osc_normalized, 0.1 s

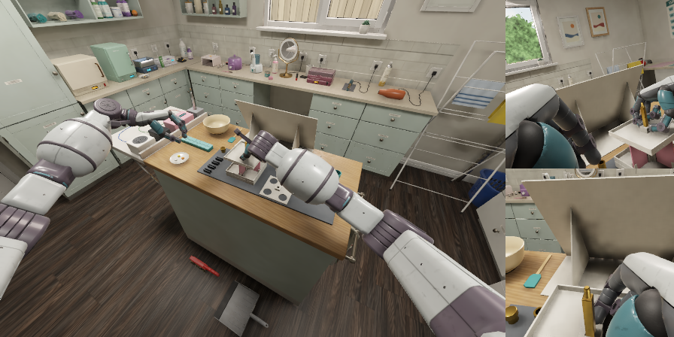R 804 29 112, 29 48 -83, 86 -51 1, 9, tips 26 36 133, 27 76 135, 9 56 78. L 800 312 210, -4 -56 -83, -60 67 -43, 11, tips 22 -43 153, 30 -74 155, 6 -74 155. Base. Head 0 43. Camera 131 0 649, 73 0 -68, 0 -100 0

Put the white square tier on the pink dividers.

[0.000, 0.000, 0.000, 0.000, 0.000, 0.000, 1.00, 0.000, 0.000, 0.000, 0.000, 0.000, 0.000, 0.000, 0.000, 0.000, 0.000, 0.000, 0.000, 0.000, 0.000, 0.000, 0.72, -0.003, 0.040, 0.009, -0.006, -0.053, 0.009, 0.000, 0.028, -0.031, 0.000, 0.000, 0.000, 0.000, 0.000]
